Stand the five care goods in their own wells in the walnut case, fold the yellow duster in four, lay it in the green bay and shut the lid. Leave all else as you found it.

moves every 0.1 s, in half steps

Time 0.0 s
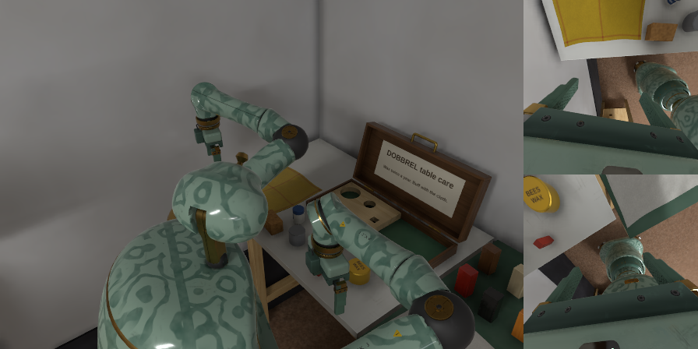C534 R524697421501600500530500405110e557644358 L452682539501600500529500404110e508643497

hold
R498492498e495484497 L498494498
R498478498e484454493 L498480498e494484499
R498460498500500498500e476428490 L496462499e491468494
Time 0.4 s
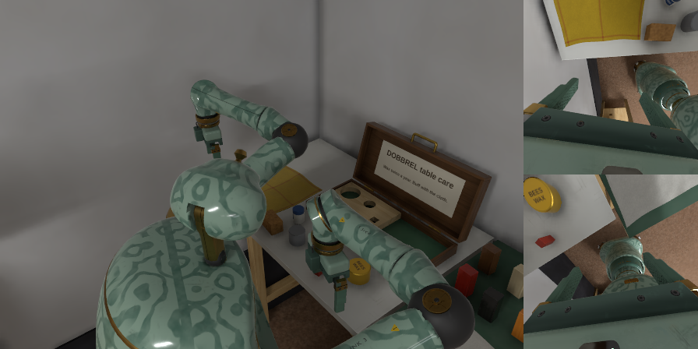C534 R524694421501600500530500405110e556640357 L452680539501600500529499404110e508642496

R498448498e474420488 L496448499502500498500e488456492
R498446498e476424490 L498446498e486454488
R500452500e478434490 L500450500500500500500e490458490
R502458500e480440491 L502456500e492462489
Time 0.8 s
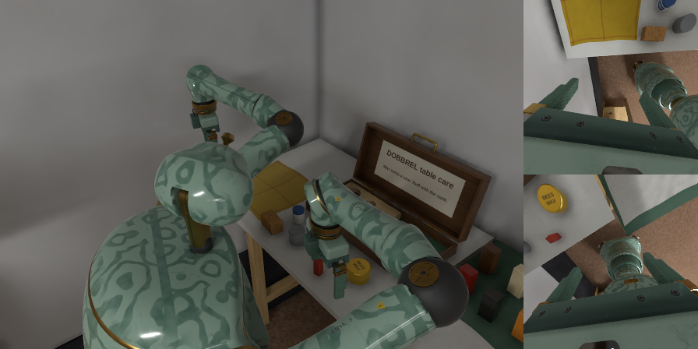C534 R523683421501600500530500405110e550624355 L452669539501600500529500404110e505633494

R502470500e484450493 L502470500e495474493
Re491470495 L502486500
R500498500500500502500
hold
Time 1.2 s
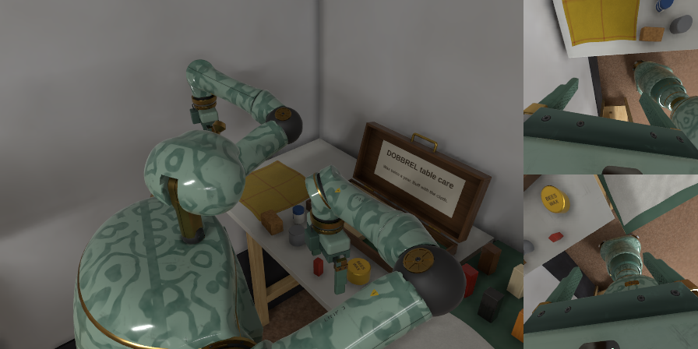C534 R524681421500600500530500405110e548618354 L452667539501600500529500404110e505629493

L500498500
hold
R499498496500500498496 L499498494500500500494
R503500481 L504498475
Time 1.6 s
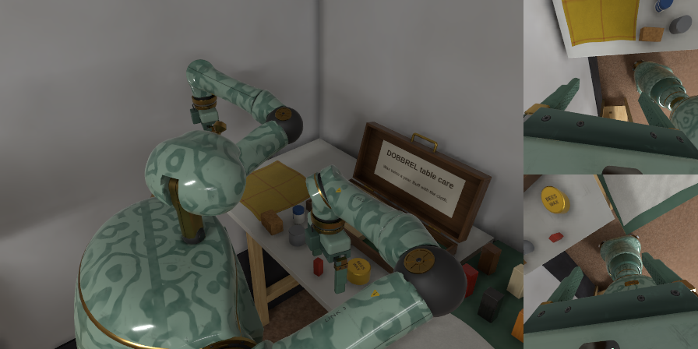C534 R524681421501600500530500405106e548618354 L452666538501600500529500404104e505629493

R509500460500500500491 L511498449500500500486
R515498426 L518498418
R523498400500500500491 L522498397500500500488
R524498386 L524498386
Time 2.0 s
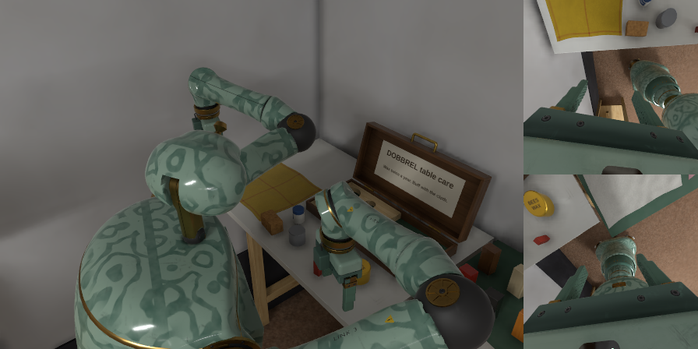C534 R527681405501600501530500405088e551617341 L456666521501600501529500404080e512629482

R524498384500500500491 L524500386498500500489
R524498386 L523500388
R526498386498500500491 L522500393498500500495
R526498384 L519498411
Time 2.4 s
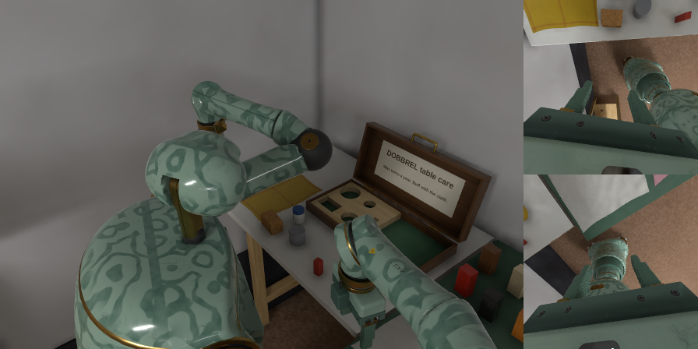C534 R532681381501600501530501405070e550619315 L461666499501600501529501404064e518629462

R524498384498500500491 L513500435
R524498386 L506500466
R526498386498500498491 L502500487
R526498384
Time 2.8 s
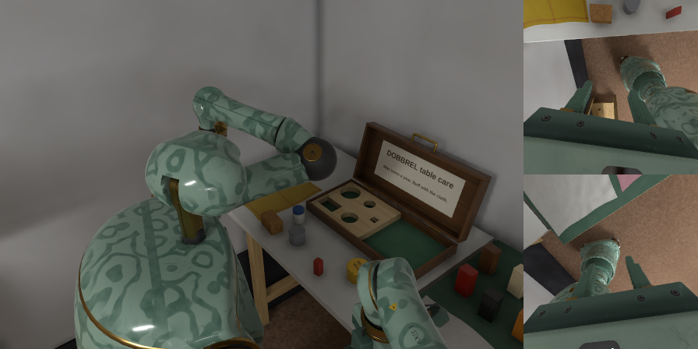C534 R538681358501600502530501405052e539624288 L462666492500600500529500404064e520629453

R526498384496500501491
R524498386
R522498395498502500497
R516500420
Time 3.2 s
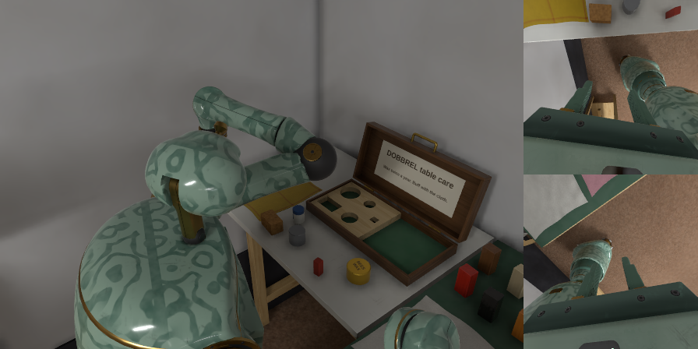C534 R542681336500600502530502405040e522635268 L462666492501600500529500404064e520629453

R511500449
R506498475496500499500
R503498491
hold
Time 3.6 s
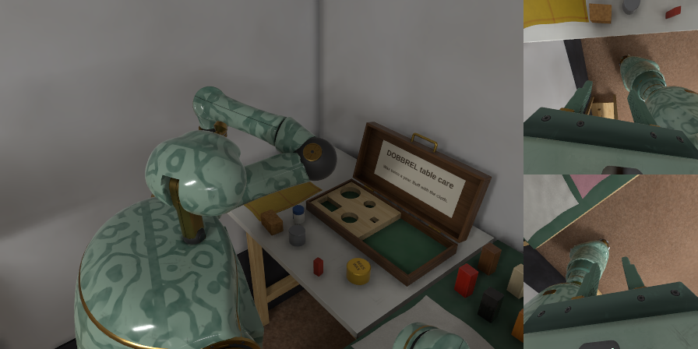C534 R543681331501600501530500405040e517639264 L462666492501600500529500404064e520629453

hold
hold
B503501505
B507502514
B513504524
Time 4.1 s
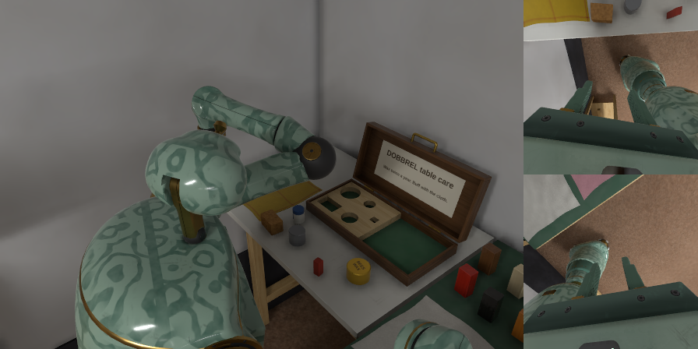C534 R545681333501600501531500405040e521639267 L461666493501600500531500405064e520629455

B518506534
B522508542
B524509548
B527510552
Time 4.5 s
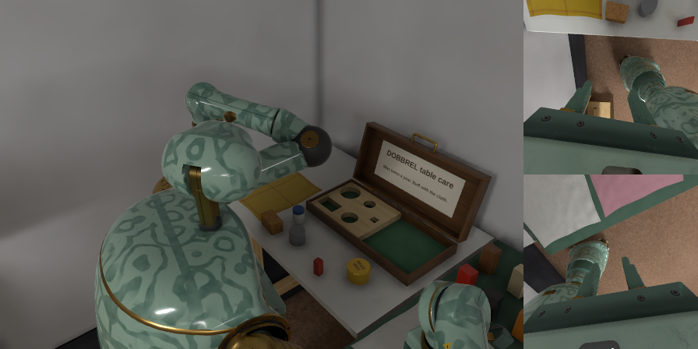C534 R557681351501600500542500409040e541639282 L456666500500600500542500409064e518629468

B528510554
B528510553
B527510551
B524509547
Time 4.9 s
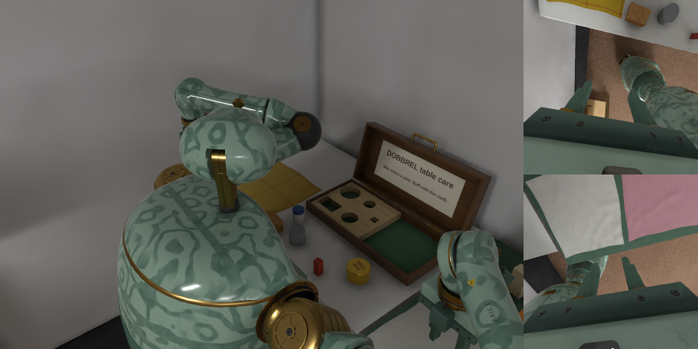C534 R571681376501600501555500417040e565639305 L448666508500600500555500416064e514629486

B521507541
B517505532
B512504522
B506502512
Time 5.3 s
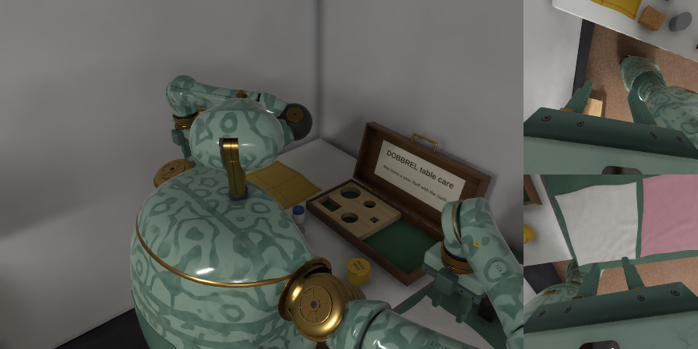C534 R577681393501600500563500422040e578639322 L442666513500600500563500422064e510629497

hold
hold
hold
hold
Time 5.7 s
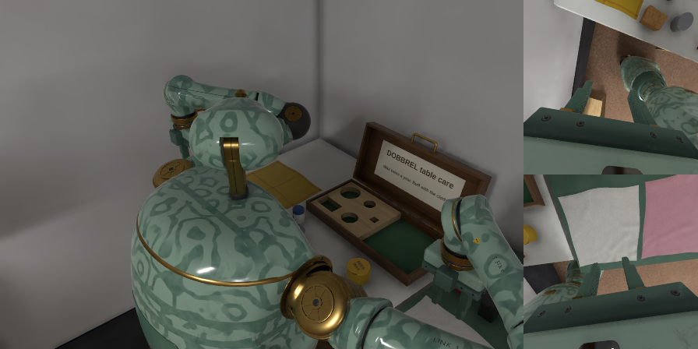C534 R578681394501600501564500423040e579639323 L442666513500600500563500423064e510629498

hold
hold
hold
hold
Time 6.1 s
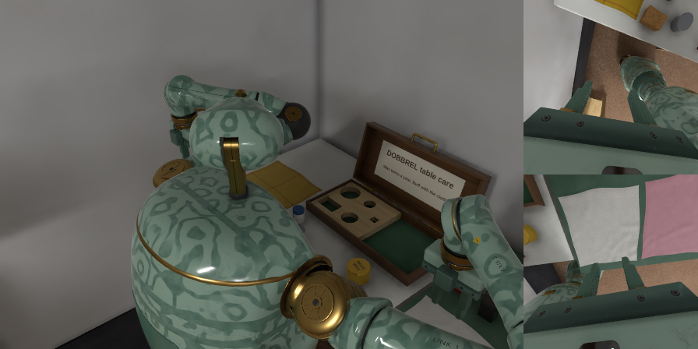C534 R577681394501600501564500423040e579639323 L442666513500600500563500423064e510629498

L496498499498498502500
L489496498499496504500
L483492495497492507500
L476490492495488509500e496514521
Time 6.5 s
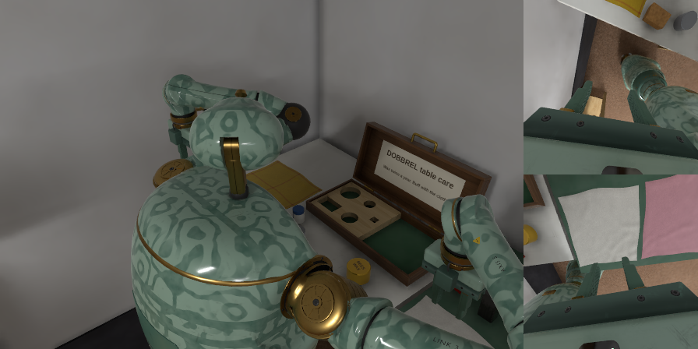C534 R577681394501600501564500423040e579639323 L440666512498600499566501425064e509630499

L472486491494486513500e493524528
L467482488493482518500e489530532
L463478484491478520500e486532537
L458472479490474524500e481536542
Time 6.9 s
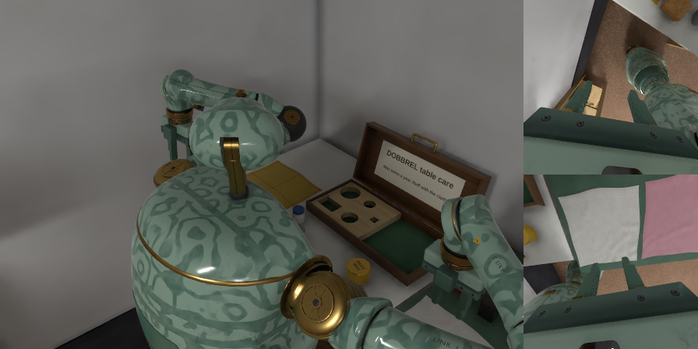C534 R577681394501600501564500423040e579639323 L433662510487599493574505433064e507635505

L457466475489472528500e477544545
L458458469488468533500e470548548
L461450466486464537500e466552549
L467442461487460541500e460556550
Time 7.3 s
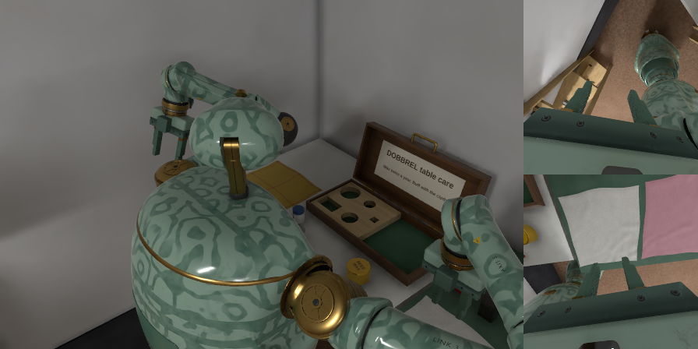C534 R577681394501600501564500423040e579639323 L425653504468593480585519451064e502644515

L474434456486456545500e452562551
L488424453487452551500e444564551
L503418451487448555500e436572552
L524416451488446561500e427572547
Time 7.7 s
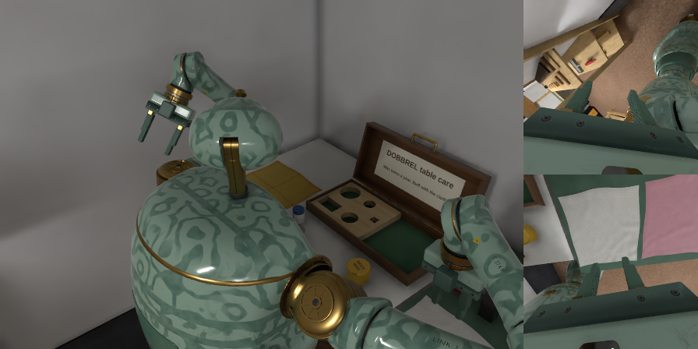C534 R577681394501600501564500423040e579639323 L422638495448575459585547477064e491657525

L547418453490442567500e418574543
L572424459493440572500e407572539
L600436466494438578500e396568535
L624458476497436586500e389564526
